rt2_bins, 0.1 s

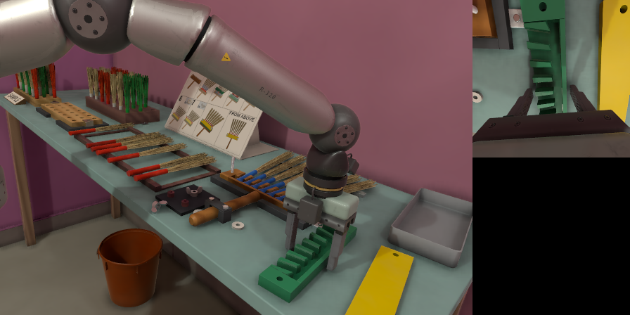R 727 -24 20, -1 0 -100, 70 -71 -1, 72. Camera 513 -521 373, 13 93 -34, 99 -11 8

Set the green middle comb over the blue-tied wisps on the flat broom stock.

0 128 128 127 128 128 128 89
